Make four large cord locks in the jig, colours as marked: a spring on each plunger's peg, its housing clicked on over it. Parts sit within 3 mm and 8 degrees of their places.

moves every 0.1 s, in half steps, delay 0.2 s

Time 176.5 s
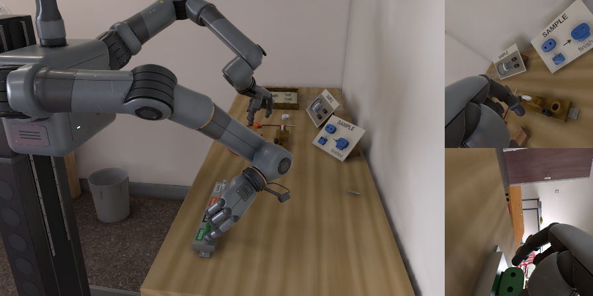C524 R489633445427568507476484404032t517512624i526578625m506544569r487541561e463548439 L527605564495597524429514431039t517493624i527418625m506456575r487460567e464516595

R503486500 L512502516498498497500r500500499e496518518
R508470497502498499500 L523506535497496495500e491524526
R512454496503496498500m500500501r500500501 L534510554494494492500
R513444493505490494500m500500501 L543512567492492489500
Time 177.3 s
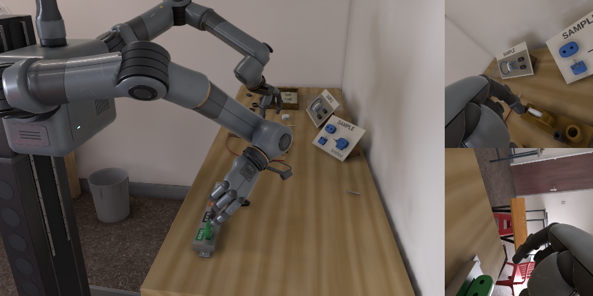C524 R492618442432573501489491401034t517511624i527581625m506544575r487540567e460533434 L541609584504599516438515423039t516492623i527416625m506456575r487460566e460523603

R505484477512466486500 L551518589490488483500
R505486477512466486500 L548516588489488481500
R504484475514468485500 L545516591487488482500e502516506
R504480475514468485500 L542516593486486480500
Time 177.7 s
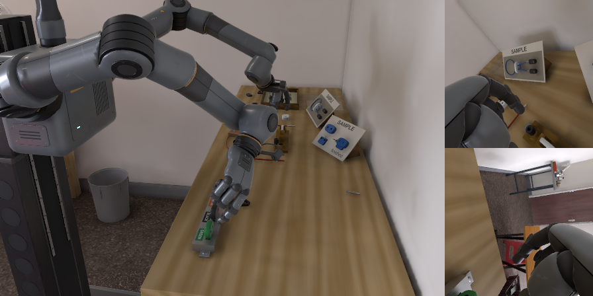C524 R494614436440580492514500401034t517511624i527581625m506544575r487540567e455522426 L553613604514599509447515416039t516492623i527416625m506456575r487460566e459527606

R504476475511468485500 L540514594487484478500
R504474475511468485500 L536510595487484478500
R504474478511470487500e456466463 L531506596484484477500
R502480482510478490500 L523506594483482476500
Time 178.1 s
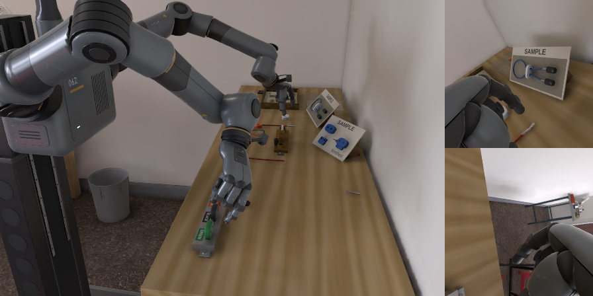C524 R495609431452587487538507408034t517511624i527581625m506544575r487540567e446514416 L562616624528596501459513410039t516492623i527416625m506456575r487460566e460532607

R501486487507484493500 L516506594484480474500
R500492493502490496500 L508508590483480473500
L501514580481480474500
L490524576483480476500
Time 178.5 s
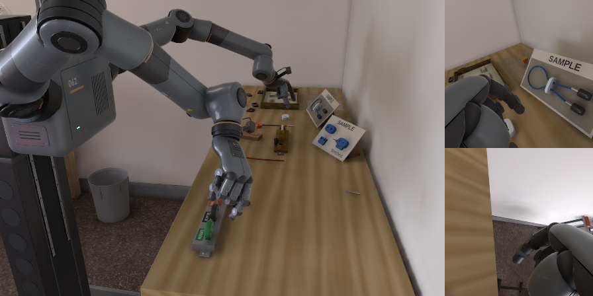C524 R496606428459590485551509414034t517511624i527581625m506544575r487540567e440510411 L566617645545589495475507404039t516492623i527416625m506456575r487460566e459538609

L481536570483482476500
L475548562484482477500
L473554549485484479500
L477550536490488483500
